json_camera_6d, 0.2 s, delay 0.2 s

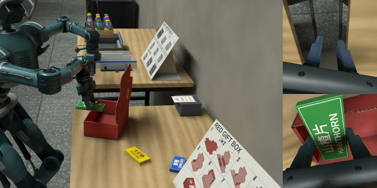R -238 50 1766, 20 91 35, 17 -39 91, 57. L -270 -118 2093, -4 92 40, 13 -39 91, 26. Base. Camera 1682, 4 -91 -41
{"right": {"position": [-0.238, 0.050, 1.766], "rotation": [-0.965, 0.120, 0.234, 0.171, -0.389, 0.905], "gripper": 0.057}, "left": {"position": [-0.270, -0.118, 2.093], "rotation": [-0.990, -0.087, 0.107, 0.133, -0.391, 0.911], "gripper": 0.026}, "base": [0.000, 0.000, 0.000]}

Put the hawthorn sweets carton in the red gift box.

{"right": {"position": [-0.178, 0.084, 1.758], "rotation": [-0.967, 0.116, 0.228, 0.171, -0.367, 0.914], "gripper": 0.047}, "left": {"position": [-0.270, -0.118, 2.093], "rotation": [-0.990, -0.088, 0.107, 0.133, -0.391, 0.911], "gripper": 0.026}, "base": [0.000, 0.000, 0.000]}
